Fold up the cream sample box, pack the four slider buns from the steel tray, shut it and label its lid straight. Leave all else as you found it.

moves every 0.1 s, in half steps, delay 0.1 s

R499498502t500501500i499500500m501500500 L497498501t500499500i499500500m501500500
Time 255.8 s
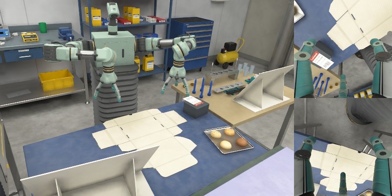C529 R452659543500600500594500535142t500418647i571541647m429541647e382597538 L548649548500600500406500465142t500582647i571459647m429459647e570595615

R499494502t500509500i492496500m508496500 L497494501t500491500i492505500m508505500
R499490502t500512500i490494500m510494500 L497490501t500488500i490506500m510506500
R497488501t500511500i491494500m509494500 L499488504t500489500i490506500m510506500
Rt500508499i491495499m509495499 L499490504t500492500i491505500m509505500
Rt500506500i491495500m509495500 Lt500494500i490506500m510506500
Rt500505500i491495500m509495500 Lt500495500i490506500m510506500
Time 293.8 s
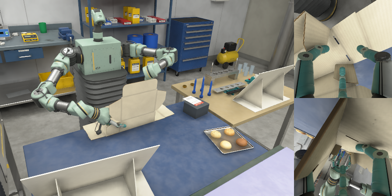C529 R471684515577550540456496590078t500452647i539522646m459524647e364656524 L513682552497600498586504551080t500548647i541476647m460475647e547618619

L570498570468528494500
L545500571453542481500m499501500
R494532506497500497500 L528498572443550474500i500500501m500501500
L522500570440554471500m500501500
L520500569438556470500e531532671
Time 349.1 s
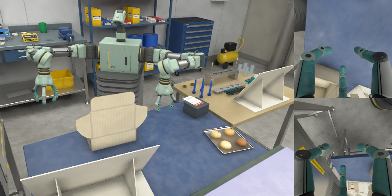C529 R365662526495598480597500478079t500452646i541524646m459524646e331617596 L530665525500600500599500489065t500541647i535480646m465480646e580611574

L525498539500486500500 B501512475
L527498540500486500500 B501511476
L527496542500486500500 B501511476
L525498541500488500500 B501511476
L525498539500488500500 B501511476
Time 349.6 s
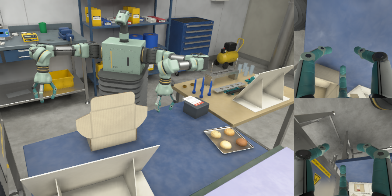C529 R360662534494598480595500469079t500452646i541524646m459524646e332617607 L529665525500600500599500489065t500541647i535480646m465480646e585612569

L526498537500488500500 B502511477
L526498537500488500500 B502511477
L524498537500488500500 B501511478
L524498537500488500500 B501510478
L524496537500488500500 B501510479
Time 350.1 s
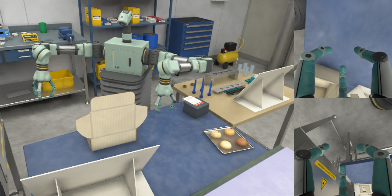C529 R356662541492598481592500461079t500452646i541524646m459524646e334617617 L530666525500600500599500489065t500541647i535480646m465480646e589614563

L523496534500488500500 B501510479
L521498534502490501500 B501510480
L521498532502490501500 B501509480
L521498532500490500500 B501509481
L520496531500490500500 B501509482
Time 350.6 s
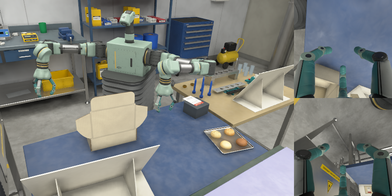C529 R353662548490598482589500454079t500452646i541524646m459524646e337617625 L530666525500600500599500489065t500541647i535480646m465480646e592616557

L520496531500490500500 B501508483
L518498529500490500500 B501508483
L518498529500492500500 B501508483
L517498526500492500500 B501507484
L518498524500492500500 B501506485
